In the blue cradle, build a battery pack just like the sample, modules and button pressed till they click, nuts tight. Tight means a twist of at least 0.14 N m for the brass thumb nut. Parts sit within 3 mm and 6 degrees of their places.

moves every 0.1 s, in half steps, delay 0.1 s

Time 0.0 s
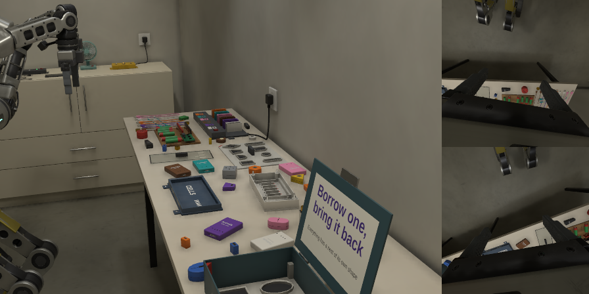C518 R375585670500600500493500600110e326549620 L355583747500600500493500600110e297553782

hold
E492510
E475532
E456555
E449565
E459552
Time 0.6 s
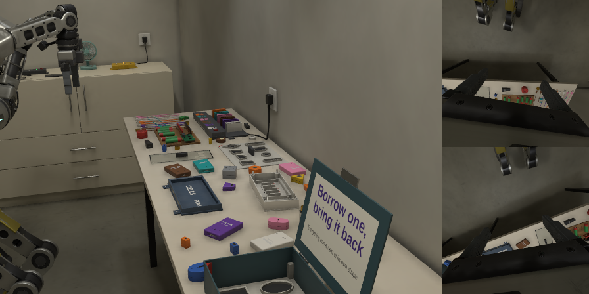C518 R375585670500600500493500600110e326549620 L355583747500600500493500600110e297553782

hold
hold
hold
hold
hold
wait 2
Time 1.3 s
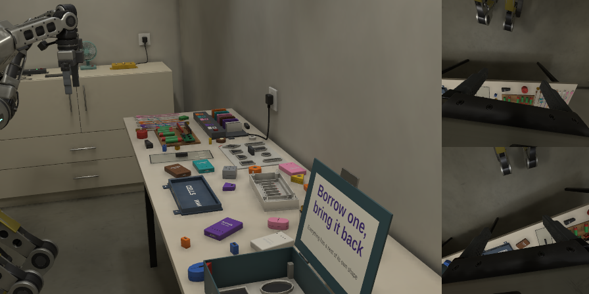C518 R375585670500600500493500600110e326549620 L355583747500600500493500600110e297553782

L500500502
L500498506
L498498512498498498500
L495496520498496494500e482504509
L495496530498494494500e474504513
L493494536496492492500e469506517
